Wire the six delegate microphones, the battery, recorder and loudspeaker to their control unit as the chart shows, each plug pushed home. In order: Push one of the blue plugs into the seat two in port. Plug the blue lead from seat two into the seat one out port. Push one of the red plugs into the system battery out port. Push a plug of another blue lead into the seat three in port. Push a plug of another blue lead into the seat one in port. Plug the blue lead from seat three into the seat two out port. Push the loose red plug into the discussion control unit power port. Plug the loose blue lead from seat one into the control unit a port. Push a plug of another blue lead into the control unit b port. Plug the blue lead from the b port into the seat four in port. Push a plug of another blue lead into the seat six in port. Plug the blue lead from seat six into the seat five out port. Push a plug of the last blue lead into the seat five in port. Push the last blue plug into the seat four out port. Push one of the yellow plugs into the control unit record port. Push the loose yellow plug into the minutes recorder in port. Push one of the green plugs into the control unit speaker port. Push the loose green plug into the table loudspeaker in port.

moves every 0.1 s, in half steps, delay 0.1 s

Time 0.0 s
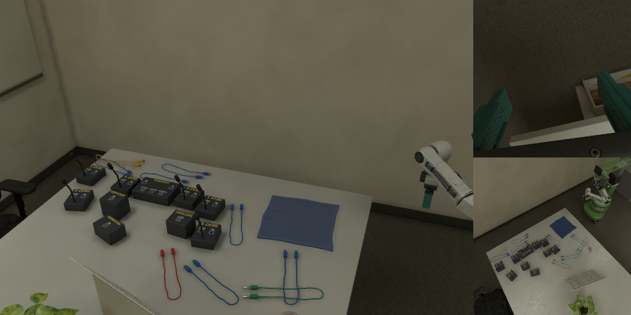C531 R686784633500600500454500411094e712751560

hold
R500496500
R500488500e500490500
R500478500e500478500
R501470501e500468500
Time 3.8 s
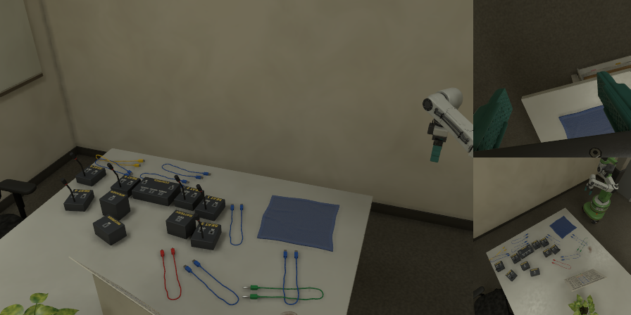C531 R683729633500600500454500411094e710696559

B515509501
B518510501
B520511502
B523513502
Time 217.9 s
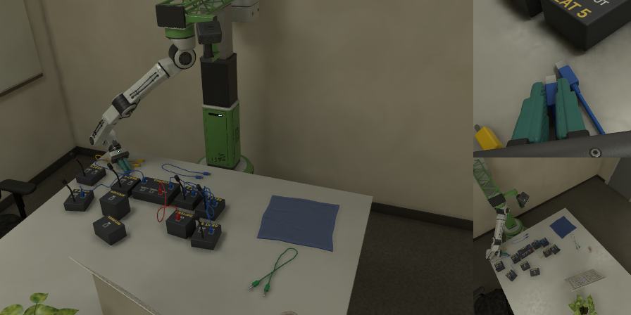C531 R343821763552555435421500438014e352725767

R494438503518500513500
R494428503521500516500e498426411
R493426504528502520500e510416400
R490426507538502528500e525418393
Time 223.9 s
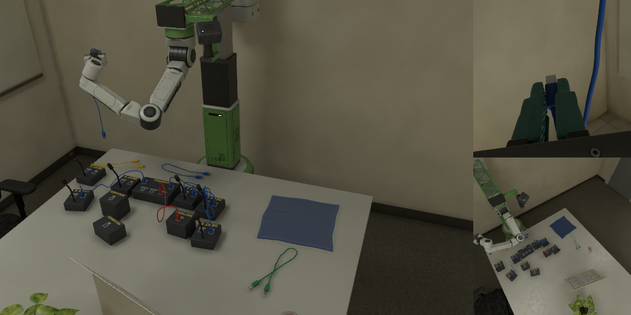C531 R321671799483500599401500483014e393718714

hold
hold
hold
hold
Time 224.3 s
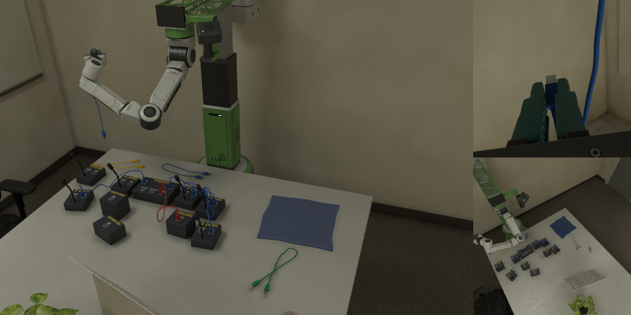C531 R321671799483500599401500483014e393718714

B500501500
B500508500
B500519500
B500530500
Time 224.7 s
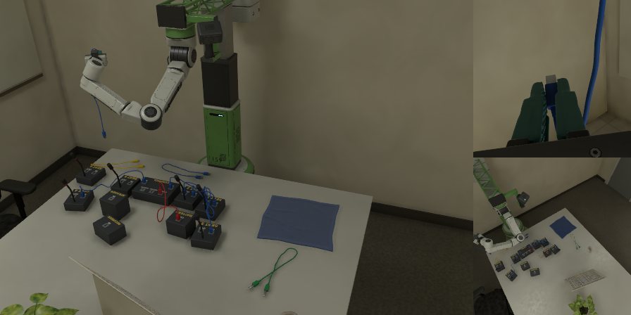C531 R323671798483500599401500483014e395718713

B500540500
B500547501
B500552501
B500554500
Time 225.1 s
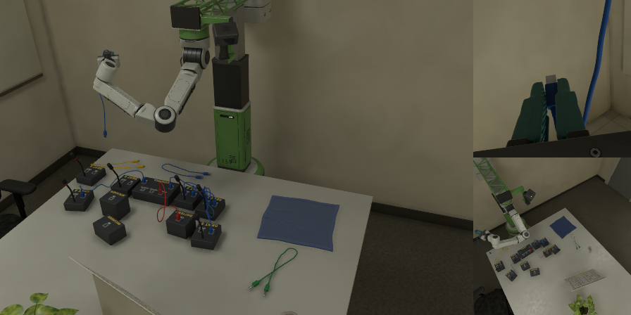C531 R341671791483500599401500483014e411718707

B499553500
B499549501
B500542501
B500534501
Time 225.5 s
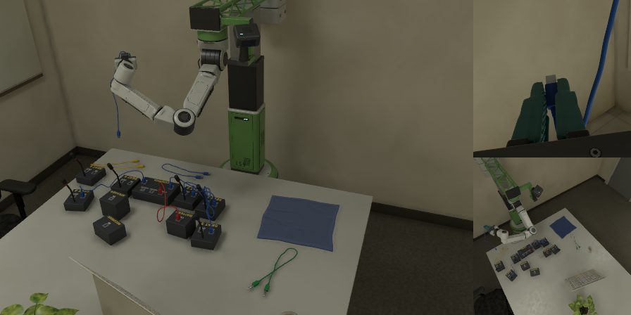C531 R360671784483500598402500483014e432718699

B500523500
B500511500
hold
hold
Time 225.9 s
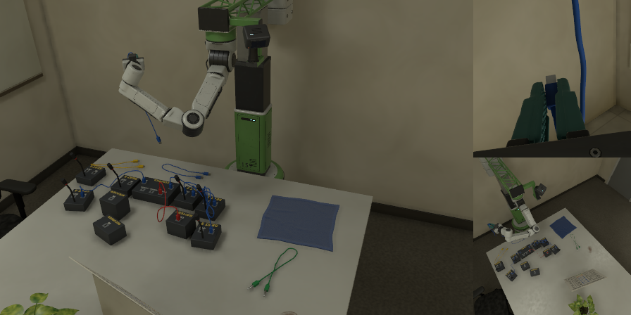C531 R370671780482500598402500482014e442718695

hold
hold
hold
B500500500
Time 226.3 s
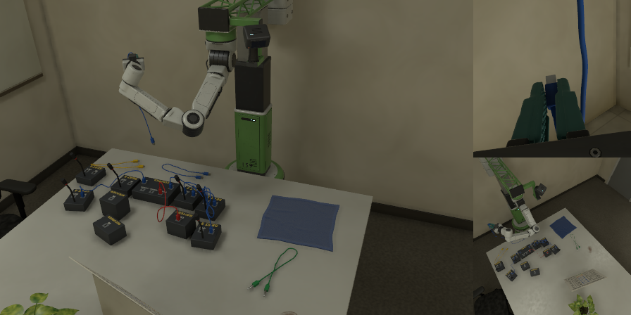C531 R370671780483500598402500483014e443718695

hold
hold
hold
hold
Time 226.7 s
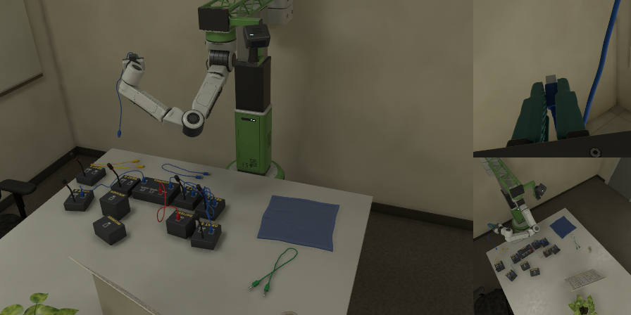C531 R370671780483500598402500483014e443718695

hold
hold
hold
hold
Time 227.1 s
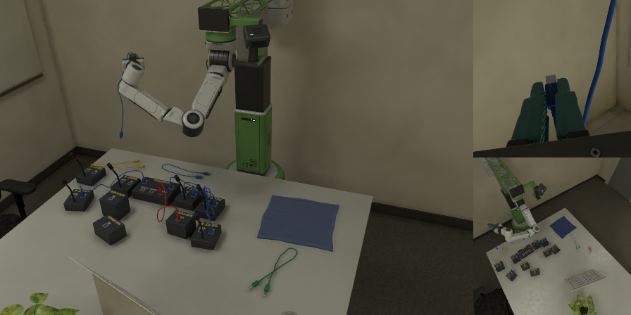C531 R370671780483500598402500483014e443718695

hold
hold
hold
hold
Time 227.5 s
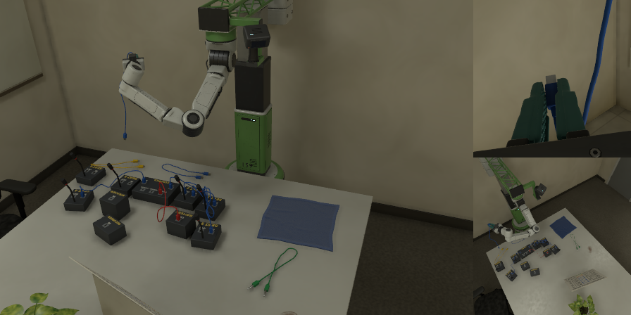C531 R370671780483500598402500483014e443718695

hold
hold
hold
hold
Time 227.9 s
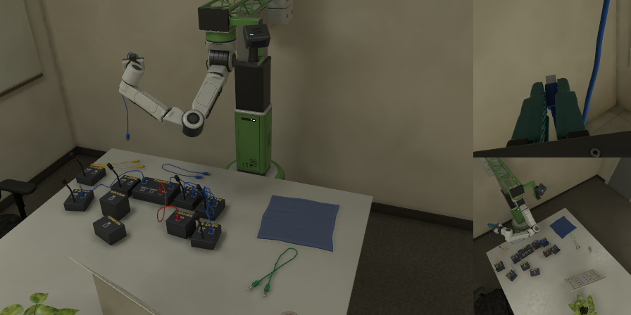C531 R370671780483500598402500483014e443718695

hold
hold
hold
hold
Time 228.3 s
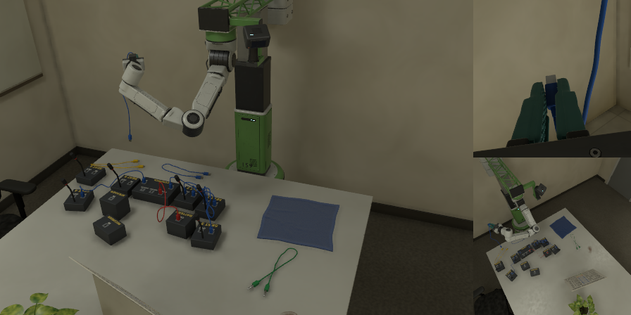C531 R370671780483500598402500483014e443718695

hold
hold
hold
hold
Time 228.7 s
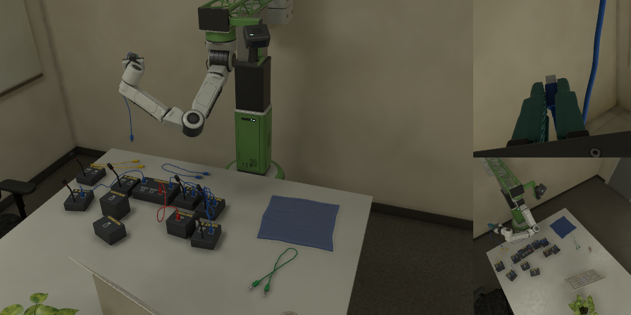C531 R370671780483500598402500483014e443718695

hold
hold
hold
hold
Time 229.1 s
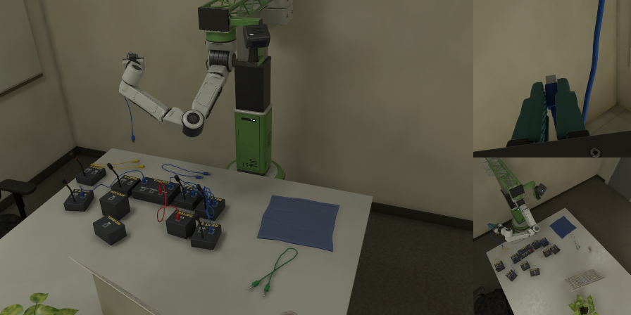C531 R370671780483500598402500483014e443718695

hold
hold
hold
hold
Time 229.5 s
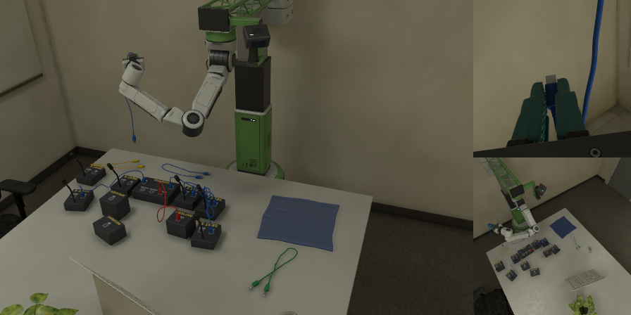C531 R370671780483500598402500483014e443718695

hold
hold
hold
hold
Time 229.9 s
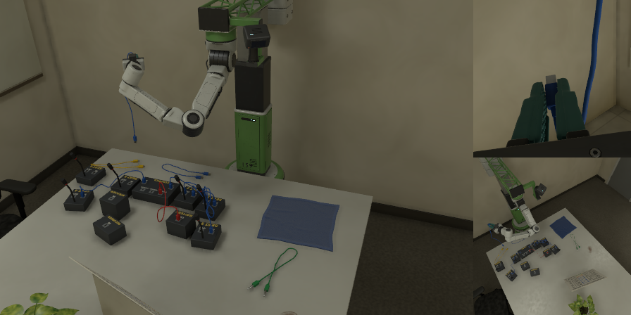C531 R370671780483500598402500483014e443718695

hold
hold
hold
hold
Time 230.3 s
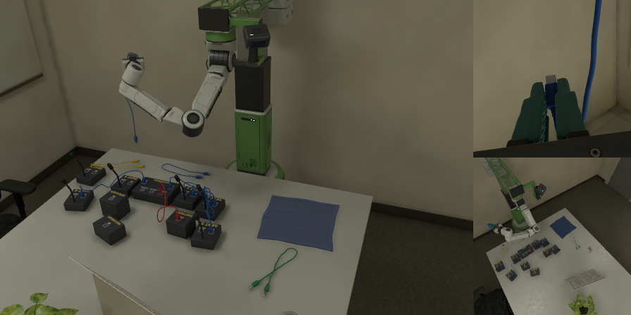C531 R370671780483500598402500483014e443718695

hold
hold
hold
hold
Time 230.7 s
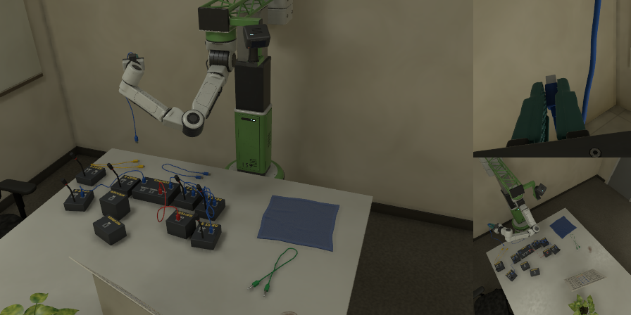C531 R370671780483500598402500483014e443718695

hold
hold
hold
hold
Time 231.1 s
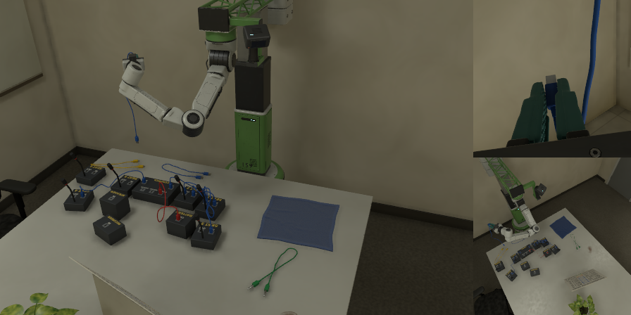C531 R370671780483500598402500483014e443718695

hold
hold
hold
hold
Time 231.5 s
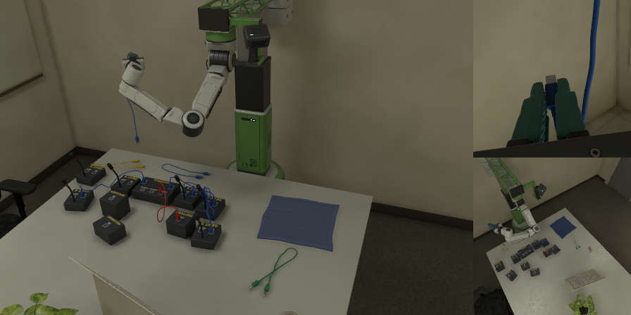C531 R370671780483500598402500483014e443718695

hold
hold
hold
hold
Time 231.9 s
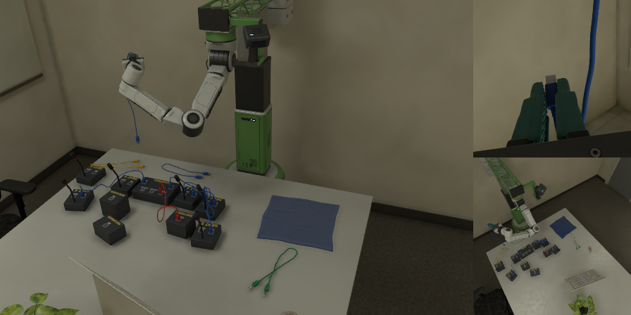C531 R370671780483500598402500483014e443718695

hold
hold
R507528496
R513562490500498500500
R517594483499496499500e556562521
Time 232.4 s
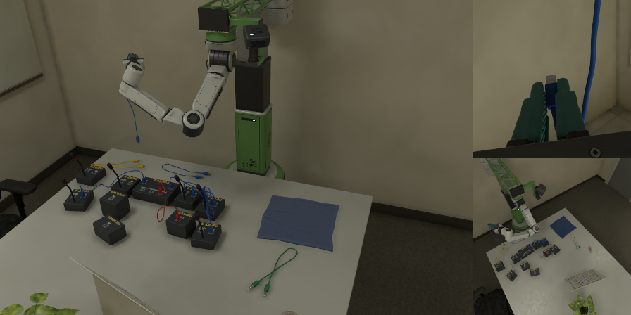C531 R370673779483500598402500483014e444720695

R519612479496496498500e567562524
R515620478494494500500e569562531
R509622478492490500500e567556536
R501624477489486497500e564548536
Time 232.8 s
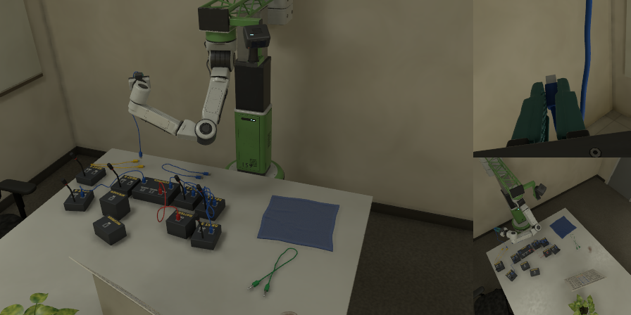C531 R374695775479501598402500479014e457734701

R494624476487482495500e557542534
R481624474485478495500e552534531
R471624472482474492500e542526526
R458622471479470490500e532518519
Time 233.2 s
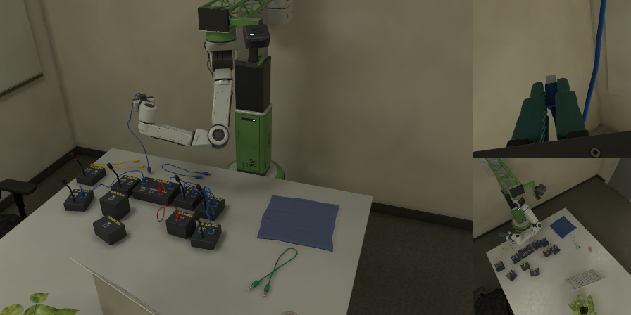C531 R372722770466510594406500466014e470744709

R447618470478464488500e521512513
R434610469475462485500e504500502
R423604468474460481500e482490490
R412598468472458477500
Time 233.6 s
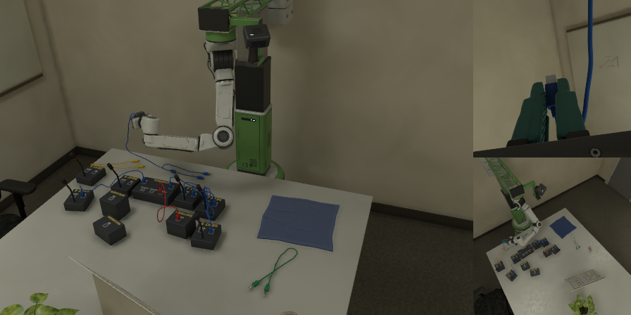C531 R361747764446527580417501444014e474747712

R405590469471458475500
R399580472472462471500
R395570473474464470500
R392564476477468470500
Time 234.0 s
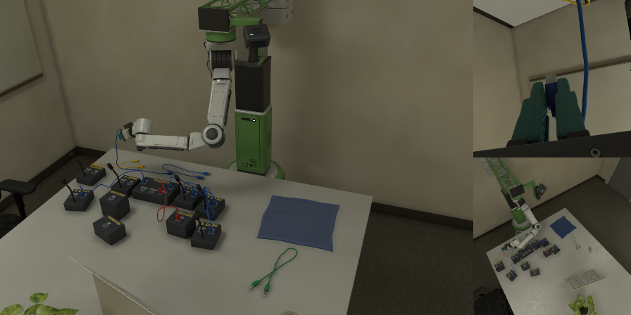C531 R345765758435549558434501425014e461741707

R392562479478472468500
R394564482480476467500e356442529
R398564486482480470500e359444549
R417568491486486474500e382460565
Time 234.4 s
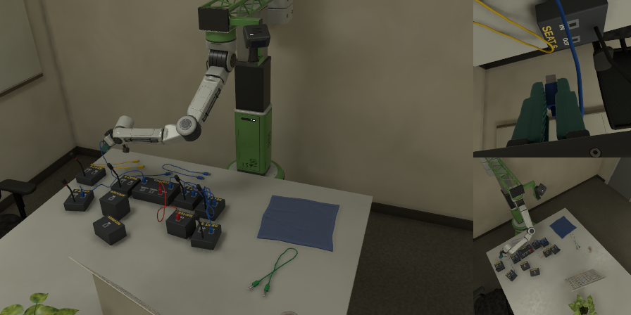C531 R322780753439572534451500413014e432729709

R434570494489492480500e403476578
R451570497492494486500e424488580
R469564499496496493500
R486548502499498496500
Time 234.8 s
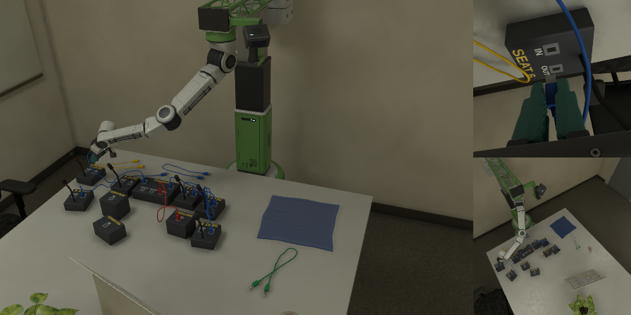C531 R305797750452585522459500409014e411724724

R494524503
hold
hold
hold
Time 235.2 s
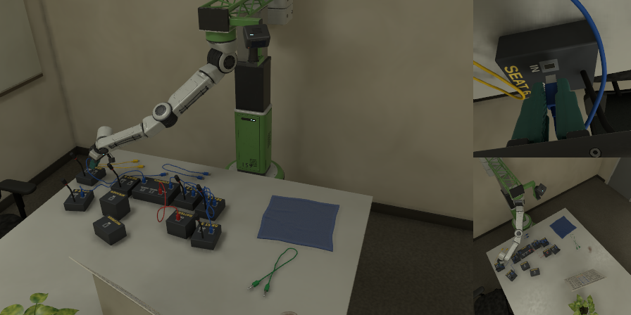C531 R303804751453586521460500408014e408725731

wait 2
R499496501
hold
R499498501
hold
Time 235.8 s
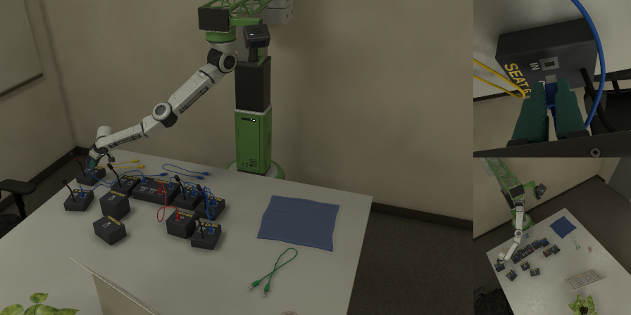C531 R303804751453586521460500408014e407724731

hold
R501508499
R504518499500500503500
R504520499
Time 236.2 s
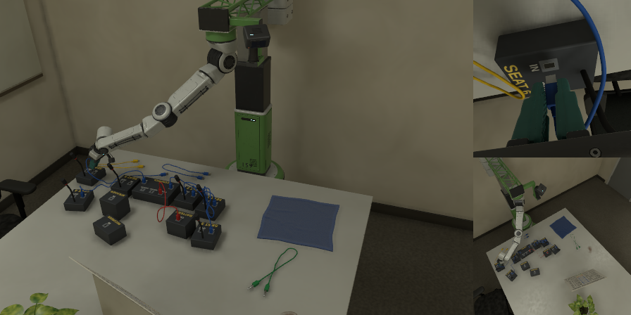C531 R303805751453586521460500408014e407724731

R501516499
R500512500
R500510503
R500506500
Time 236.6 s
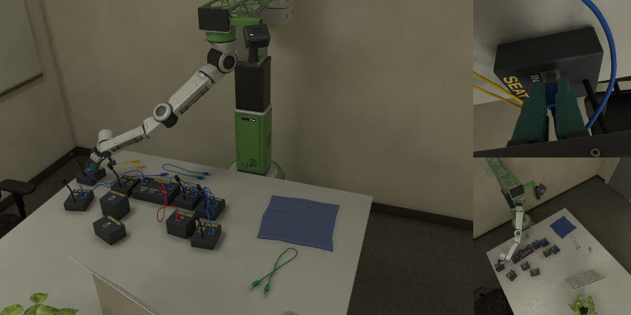C531 R303808751452585521460500409014e408726733

hold
R500502500
hold
hold
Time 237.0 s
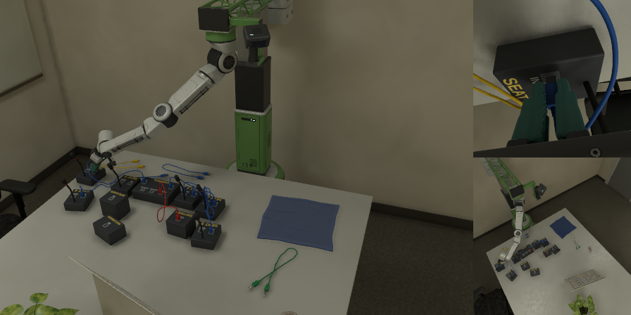C531 R303809751452585521460500408014e407726734

R501508501
R501516501
R500520500
R500520500
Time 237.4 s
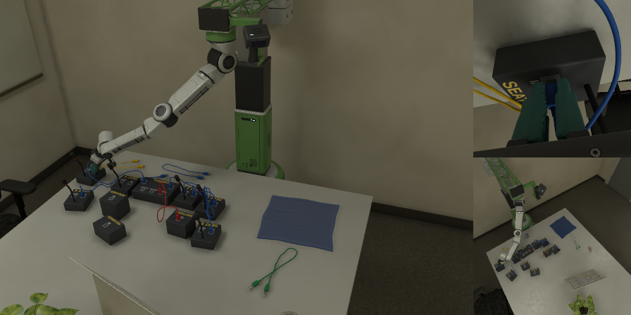C531 R303810751452585521460500408014e407727735

hold
R501514501
hold
hold
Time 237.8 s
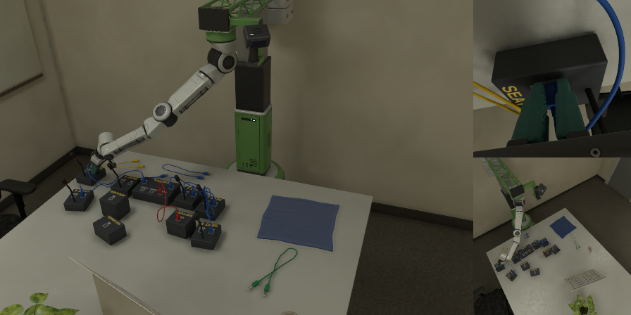C531 R303811751452585521460500409014e406727737

R500506500
R500502500499500499520
R500500500
hold
hold
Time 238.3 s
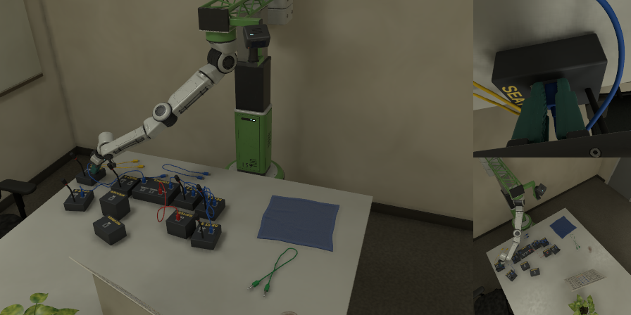C531 R303811751452585521460500409014e406727737

hold
hold
hold
hold
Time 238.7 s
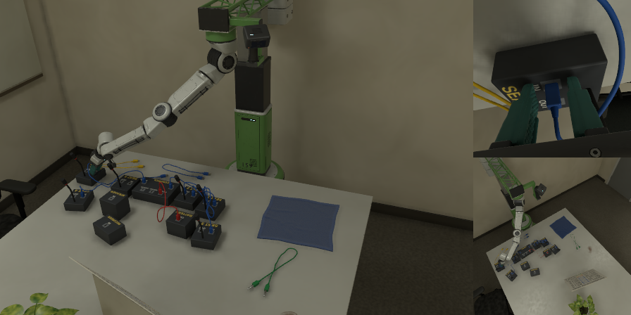C531 R303811751452585521460500409034e406727737

R503496500
R509482497
R516468493
R521450491
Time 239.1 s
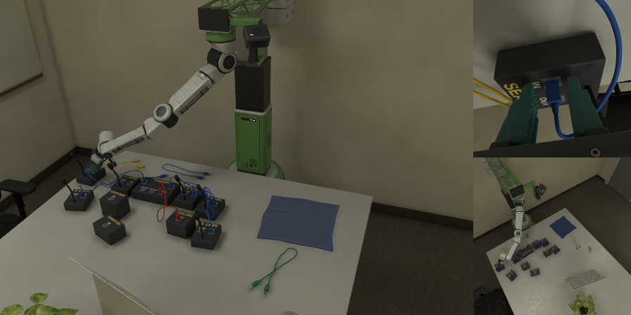C531 R304810750452585521460500409034e408727734

R526438489e533484430
R526418489e530472427
R523410489
R514438495
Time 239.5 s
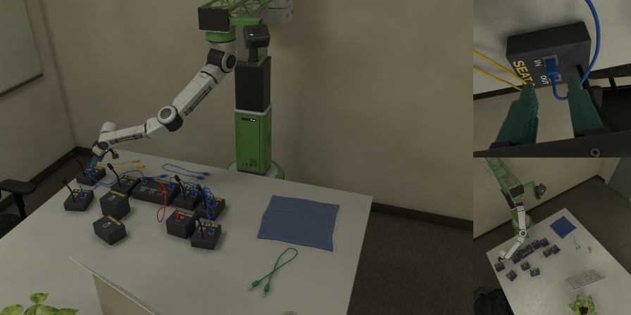C531 R309794748452585520460499408034e415724720

R506476497
hold
R500498500
B500499500
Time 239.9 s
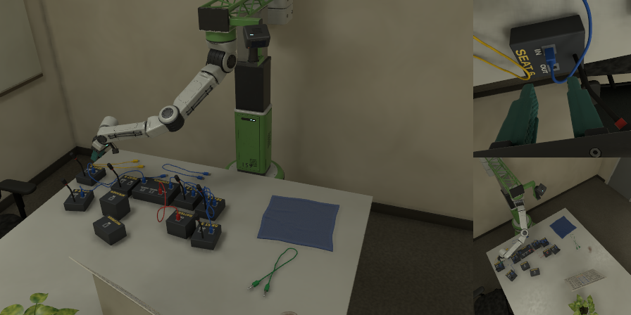C531 R311789747452585521460500408034e417722715

B500493500
B500481500
B500469500
B500460500
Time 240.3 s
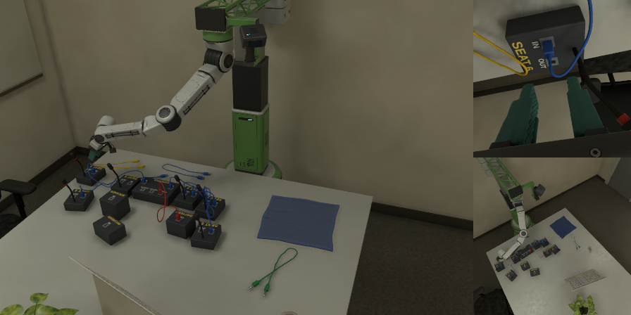C531 R305789749452585521460500409034e413722716

B501457500
B501458500
B500464500
B500474500
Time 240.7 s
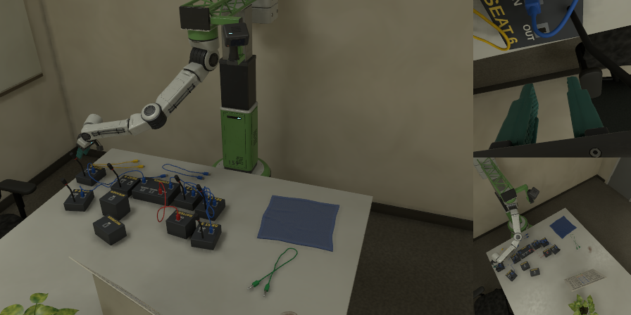C531 R290789755452585521460500409034e396722723

B500487500
hold
hold
R499500501
